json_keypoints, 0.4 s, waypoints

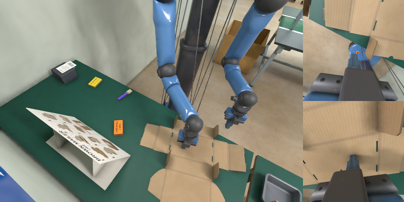R 472 -17 15, 0 0 -100, -15 -99 0, 0. L 346 217 75, 4 0 -100, -15 -99 0, 0. Base. Camera 859 -193 841, -63 -3 -78, -11 99 5
{"right": {"points": [471.6, -17.7, 134.8, 473.5, -7.4, 14.9, 470.5, -27.2, 14.8]}, "left": {"points": [341.9, 217.8, 194.5, 344.9, 207.6, 74.6, 347.9, 227.4, 74.6]}, "base": [0.0, 0.0, 0.000]}

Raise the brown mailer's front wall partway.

{"right": {"points": [470.5, -18.9, 124.7, 471.8, -8.6, 4.7, 468.8, -28.7, 4.7]}, "left": {"points": [312.6, 174.3, 173.0, 317.5, 163.1, 53.2, 320.5, 183.2, 53.2]}, "base": [0.0, -0.2, -0.001]}
